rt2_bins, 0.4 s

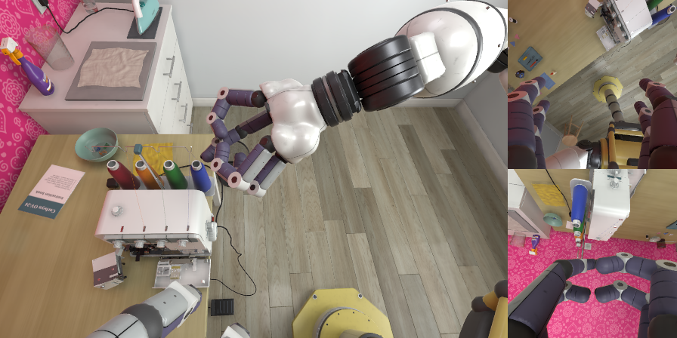R 795 63 1215, 57 60 -56, -76 64 -8, 0, tips 0 0 235, 29 18 173, -29 18 173, -29 -18 173. L 566 369 1379, 0 0 -100, 11 -99 0, 202, tips 29 117 235, 29 -117 235, -29 -117 235, -29 117 235. Camera 565 224 1643, 29 -40 -87, -76 -65 5

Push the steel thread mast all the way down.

0 182 163 154 117 144 114 255 128 128 128 128 128 128 128 128 128 128 128 128 128 128 128 128 128 128 0 128 128 128 128 128 128 128 128 128 128 128 128
